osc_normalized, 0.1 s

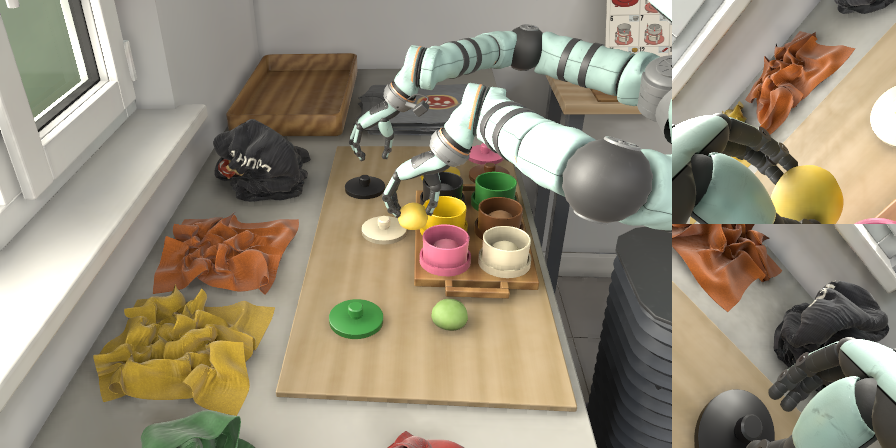R 686 -213 102, -1 0 -100, 100 0 -1, 33, tips 12 16 104, 20 62 105, 6 62 105. L 602 60 135, 0 1 -100, -100 0 0, 38, tips 12 -14 104, 20 -65 105, 5 -65 105. Base. Camera 603 987 690, 12 -84 -53, -99 -11 -5

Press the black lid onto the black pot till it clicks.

[0.029, -0.023, -0.051, 0.000, 0.000, 0.000, 0.17, 0.000, 0.000, 0.000, 0.000, 0.000, 0.000, 0.000, 0.000, 0.000, -0.069, -0.123, 0.005, 0.000, 0.000, 0.000, 0.41, 0.000, 0.000, 0.000, 0.000, 0.000, 0.000, 0.000, 0.000, 0.000, 0.000, 0.000, 0.000]
